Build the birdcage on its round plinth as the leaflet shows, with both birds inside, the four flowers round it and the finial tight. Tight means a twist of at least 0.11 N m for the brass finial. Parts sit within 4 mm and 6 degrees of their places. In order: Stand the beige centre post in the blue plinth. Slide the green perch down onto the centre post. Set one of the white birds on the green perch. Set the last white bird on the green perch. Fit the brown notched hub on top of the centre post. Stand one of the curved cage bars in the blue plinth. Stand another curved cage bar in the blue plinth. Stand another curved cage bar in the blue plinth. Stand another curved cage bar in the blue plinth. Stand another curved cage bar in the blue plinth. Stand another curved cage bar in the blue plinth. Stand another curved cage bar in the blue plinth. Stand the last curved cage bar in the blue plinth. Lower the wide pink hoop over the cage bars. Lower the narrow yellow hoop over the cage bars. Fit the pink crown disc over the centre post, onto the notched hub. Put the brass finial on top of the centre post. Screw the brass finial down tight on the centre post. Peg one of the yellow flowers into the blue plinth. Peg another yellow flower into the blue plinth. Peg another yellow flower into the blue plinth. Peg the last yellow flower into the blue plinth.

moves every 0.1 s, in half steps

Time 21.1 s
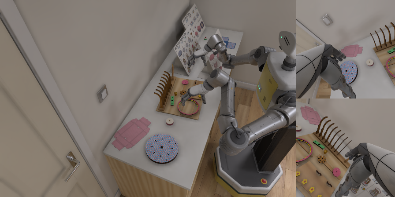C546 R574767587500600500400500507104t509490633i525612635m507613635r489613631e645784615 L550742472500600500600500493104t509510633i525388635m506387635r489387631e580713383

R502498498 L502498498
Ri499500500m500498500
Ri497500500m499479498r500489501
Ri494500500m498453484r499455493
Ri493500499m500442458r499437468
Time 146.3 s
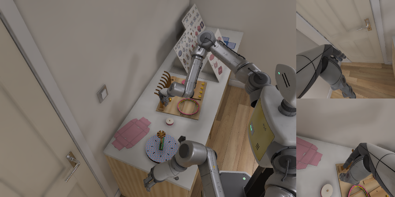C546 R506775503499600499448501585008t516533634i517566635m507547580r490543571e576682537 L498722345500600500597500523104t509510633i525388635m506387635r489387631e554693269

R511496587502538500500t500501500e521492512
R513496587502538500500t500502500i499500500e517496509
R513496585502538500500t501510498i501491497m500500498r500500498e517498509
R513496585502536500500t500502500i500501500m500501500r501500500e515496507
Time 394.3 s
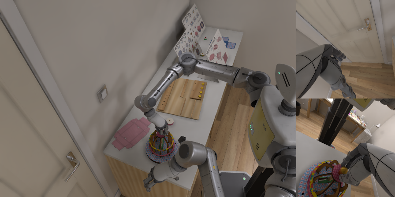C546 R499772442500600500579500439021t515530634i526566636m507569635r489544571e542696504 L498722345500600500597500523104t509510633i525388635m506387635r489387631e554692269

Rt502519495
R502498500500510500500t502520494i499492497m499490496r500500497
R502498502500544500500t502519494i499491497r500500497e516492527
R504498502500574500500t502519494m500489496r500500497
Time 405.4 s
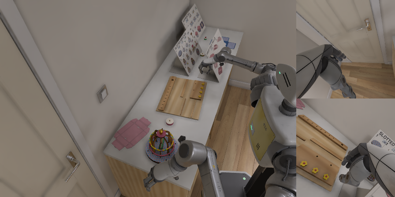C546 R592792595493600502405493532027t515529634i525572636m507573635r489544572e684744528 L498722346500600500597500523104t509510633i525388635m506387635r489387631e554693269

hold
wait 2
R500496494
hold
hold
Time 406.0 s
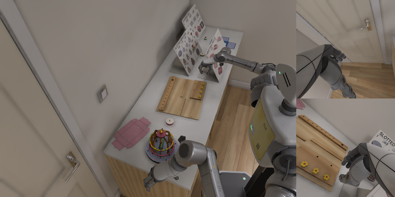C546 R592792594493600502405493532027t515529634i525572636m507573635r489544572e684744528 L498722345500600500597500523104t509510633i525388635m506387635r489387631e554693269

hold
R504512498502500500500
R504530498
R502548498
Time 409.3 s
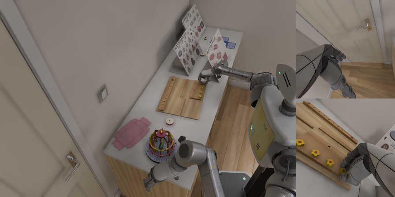C546 R590816589493600503405493532014t515532634i526562635m507560636r489544572e680757522 L498722345500600500597500523104t509510633i525388635m506387635r489387631e554693269

Rt503526491i498488496m499487494r500500497
Rt502524492m499487494r500500497
Rt502524491i498488495m499486493r500500497
Rt502524491r500500497
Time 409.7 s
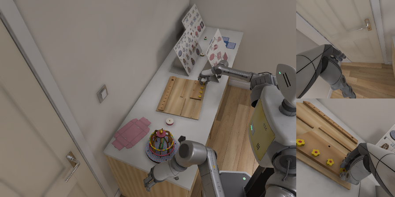C546 R590817589493600503405493532009t516535634i526560635m507560635r489544568e680757522 L498722345500600500597500523104t509510633i525388635m506387635r489387631e554693269

R502492498t502524491r500500497
R502486498t502524491r500501497
R502488500t502524491r500501497
Rt502524491r500501497
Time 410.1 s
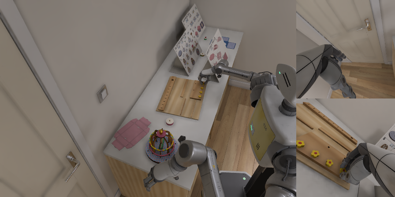C546 R590815589493600502405493532009t516535634i526560635m507560635r489545563e681756522 L498722346500600500597500523104t509510633i525388635m506387635r489387631e554693269

Rt502524491
Rt502524491r500501498
Rt502524491
R502492498t502524491r500502499
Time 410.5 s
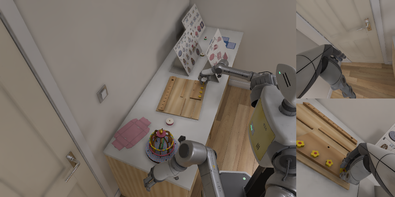C546 R590815589493600502405493532009t516535634i526560635m507560635r489546560e681756522 L498722345500600500597500523104t509510633i525388635m506387635r489387631e554693269

R502486496t502524491
R499480484t502524491m499487494
R496478470t502524491
R497480458500494500500t502524491
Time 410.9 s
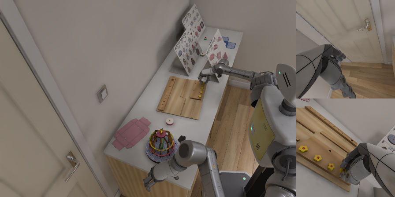C546 R590812586493600503405493532009t516535634i526560635m508560635r489547560e683756521 L498722346500600500597500523104t509510633i525388635m506387635r489387631e554693269

R496480446498486500500t502524491
R493480436498476500500t502524491
R492478428498468500500t502524491
R490478423498464500500t502524491
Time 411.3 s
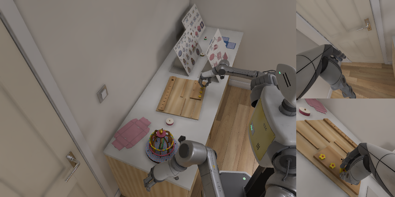C546 R588807571493600501401493512009t516535634i526560635m508560636r489547560e688752520 L498722345500600500597500523104t509510633i525388635m506387635r489387631e554693269

R489478419498462500500t502524491m498486493
R489476417496462500500t502524491e507480509
R487476417496462500500t502524491
R489478417496460500500t502524491i497490496
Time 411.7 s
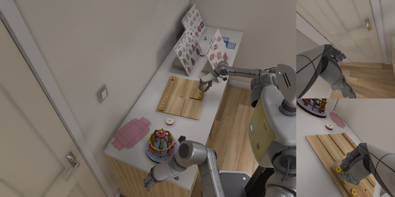C546 R585803555494600498401493487009t516535634i526560635m508560635r489547560e690747522 L498722345500600500597500523104t509510633i525388635m506387635r489387631e554693269

R489478417496460498500t502524491
R487478417496462498500t502524491
R487478417496462500500t502524491
R487478417496460500500t502524491
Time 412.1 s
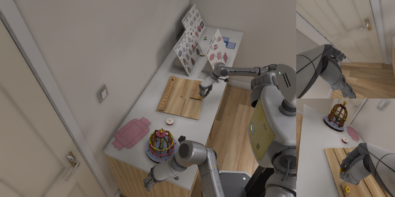C546 R582798537495600495409494460009t516535634i526560635m508560635r489547560e689743525 L498722345500600500597500523104t509510633i525388635m506387635r489387631e554693269

R485478417498460498500t502524491
R481478417498462498500t502524491
R479478417496462498500t502524491
R477478420496462498500t503524491
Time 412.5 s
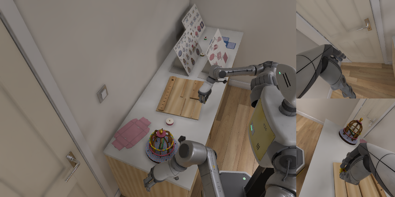C546 R578794516499600493427494432009t516535634i526560635m508560635r489547560e683740532 L498722345500600500597500523104t509510633i525388635m506387635r489387631e554693269

R475476420498462500500t503524491
R473476420498460500500t503524491
R471476420498460498500t503524491
R468478422498462498500t503524491e412506533
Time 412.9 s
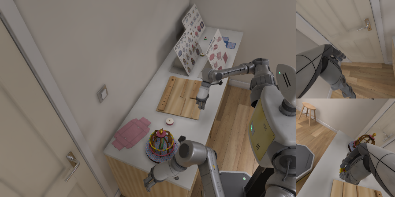C546 R572789501502600493447495416009t516535634i526560635m508560635r489547560e669739540 L498722345500600500597500523104t509510633i525388635m506387635r489387631e554693269

R466478423498462498500t503524491e404512528
R464476425498462498500t503524491
R462476425498462500500t503524491
R460476425498462500500t503524491
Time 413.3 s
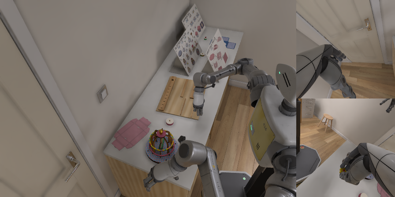C546 R563785482505600493476495403009t516535634i526560635m508560635r489547560e646741545 L498722345500600500597500523104t509510633i525388635m506387635r489387631e554693269

R458476427498462498500t503524491
R454476430498462498500t503524491
R454476428498462498500t503524491e367532475
R452476430498462500500t503524491e371532464
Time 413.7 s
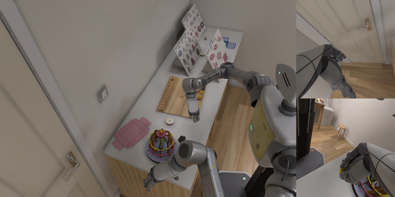C546 R553780467509599495506494400009t516535634i526560635m508560635r489547560e618746543 L498722345500600500597500523104t509510633i525388635m506387635r489387631e554693269

R450476432500462500500t503524491e370524456
R450476434500464498500t503524491m497486492
R448478434500464498500t503524491
R446480434500462500500t503524491
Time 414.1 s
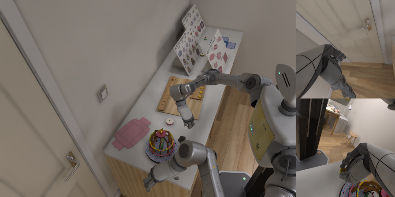C546 R541776452512599498534494406009t516535634i526560635m505559635r489547560e590750532 L498722345500600500597500523104t509510633i525388635m506387635r489387631e554693269

R445480436500462500500t503524491m500487494
R445482436500464500500t503524491
R447486436500464500500t503524491e398468430
R447492436500462500500t503524491e400446436
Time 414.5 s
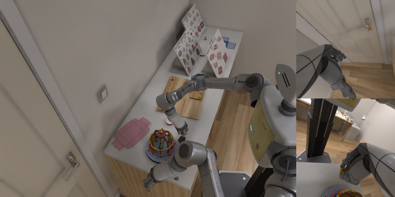C546 R529773438513599502560494420009t516535634i526560635m506560635r489547560e566746517 L498722345500600500597500523104t509510633i525388635m506387635r489387631e554693269

R445498438500462500500t502524491e406442429
R445508438500464502500t502524491e413444421
R447516438502464502500t502524491e423446414
R451528444502464502500t502524491e434456409
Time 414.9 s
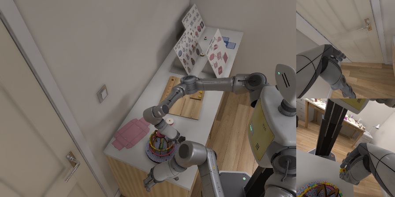C546 R516776425513599507580494440009t516535634i526560635m507560635r489547560e547734500 L498722345500600500597500523104t509510633i525388635m506387635r489387631e554693269

R456540447500464502500t502524491e444462404
R462554455500462502500t502524491e454468403
R469564464500462502500t502524491e466484402
R480570476500464502500t502524491e479500411
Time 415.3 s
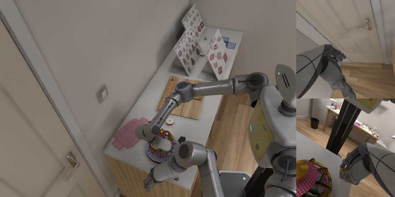C546 R508789415511599511594493466009t516535634i526560635m507560635r489547560e537727479 L498723345500600500597500523104t509510633i525388635m506387635r489387631e554693269

R489574483500466504500t502524491e488504423
R495568490500472504500t502524491e495512436
R498560496500480502500t502524491e502522448
R500558500500488502500t502524491
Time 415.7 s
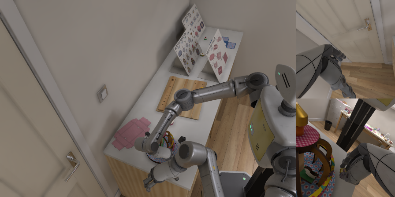C546 R505804413509599513598494484009t516535634i526560635m507560635r489547560e535730465 L498723345500600500597500523104t509510633i525388635m506387635r489387631e554693269

R502558502t502524491
R504546502t502524491
R504532502t501524491
R504514500t501524491
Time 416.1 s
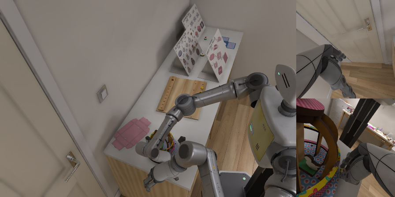C546 R505813413508599513599494485009t516535634i526560635m507560635r489547560e537735460 L498722345500600500597500523104t509510633i525388635m506387635r489387631e554693269

R504504502t501524491
Rt501524491
Rt501524491
Rt501524491
Rt501524491
R504498504t501524491
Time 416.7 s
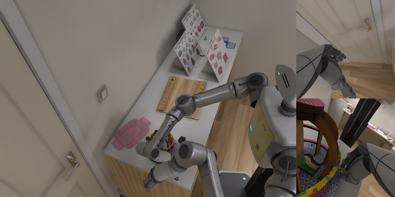C546 R506813413507599513599495485009t516535634i526560635m507560635r489547560e537736460 L498722345500600500597500523104t509510633i525388635m506387635r489387631e554693269

R504498506t501524491
Rt501524491
Rt501524491
Rt501524491
Rt501524491
R502498506t501524491
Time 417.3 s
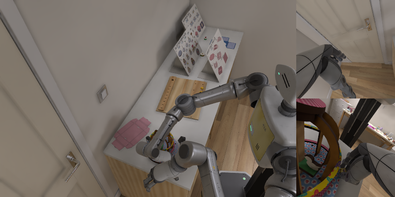C546 R506813413507599513599495485009t516535634i526560635m507560635r489547560e537736461 L498722345500600500597500523104t509510633i525388635m506387635r489387631e554693269

R501498512500498502500t500524491
R499500518500496502500t500524491
R500500520500496502500t500524491
R499500516500496502500t500524491
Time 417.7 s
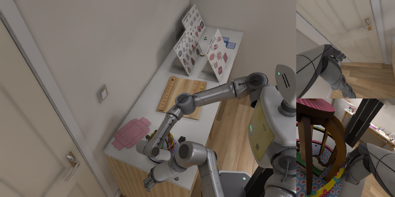C546 R505814417506599513599496487009t516535634i526560635m507560635r489547560e537736463 L498722345500600500597500523104t509510633i525388635m506387635r489387631e554693269

R501500508t500524491
R502502502t500524491
Rt500524491
R502502502t500524491
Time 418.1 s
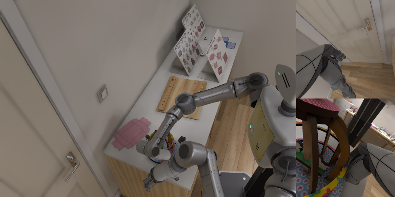C546 R505814417506599513599496488009t516535634i526560635m507560635r489547560e537736463 L498722345500600500597500523104t509510633i525388635m506387635r489387631e554693269

R502502504t500524491
Rt500524491
R504500502t500524491
Rt500524491
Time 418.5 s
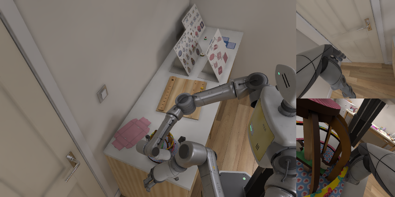C546 R505815418505599513599496488009t516535634i526560635m507560635r489547560e537736463 L498722345500600500597500523104t509510633i525388635m506387635r489387631e554693269

Rt500524491m499487493
Rt500524491
Rt499524491
R502500502t499524491
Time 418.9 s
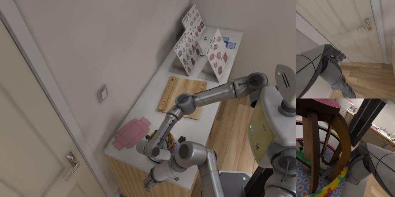C546 R505815417505599513599496488009t516535634i526560635m506560635r489547560e537736463 L498722345500600500597500523104t509510633i525388635m506387635r489387631e554693269

R502502502t499524491
R504504502t499524491
Rt499513496i499494498m500493497
R502502502t500501500i500499500m500499500
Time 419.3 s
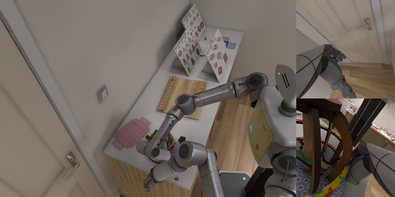C546 R505816418505599514599496488009t516534634i526560635m506560635r489547560e538737462 L498722345500600500597500523104t509510633i525388635m506387635r489387631e554693269

R502500502t500499500i500501500m500501500
hold
Ri500501500m500501500
Rt500500499i500501500m500501500
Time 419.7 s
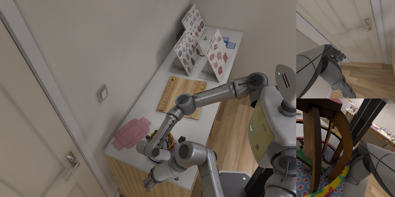C546 R505816418505599513599496488013t516532634i526562635m506561636r489547560e538737462 L498723345500600500597500523104t509510633i525388635m506387635r489387631e554693269

Rt499496500i500505500m500505500
Rt499493500i500511500m500512500r500498505
Ri499510500m500510500r500497507
Rt500498500i500506500m501506500r500497507
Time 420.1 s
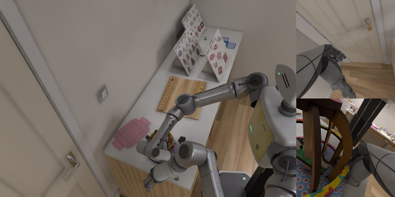C546 R505816417505599513599496488029t515527634i526571635m506571636r489545564e538737462 L498722345500600500597500523104t509510633i525388635m506387635r489387631e554693269

Rt500502500i500501500m501501500r500499506
hold
R504496502t500502500r500500503
R504488502
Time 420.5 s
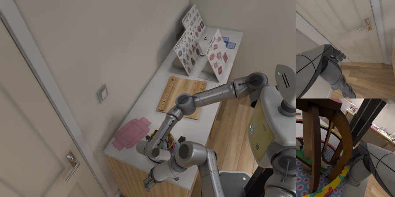C546 R505816417505599513599496488028t515528634i526572635m507573636r489544570e538737462 L498722345500600500597500523104t509510633i525388635m506387635r489387631e554693269

R504482498
R505480490
R508480481e493486483
R510480471
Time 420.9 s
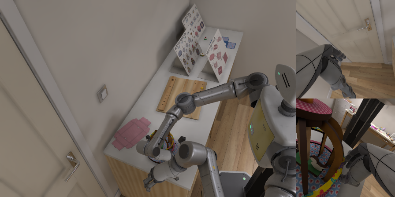C546 R506812415505599514599496488028t515529634i526572635m507572636r489544571e537735462 L498722345500600500597500523104t509510633i525388635m506387635r489387631e554693269

R510482473
R507490485
hold
R502498504
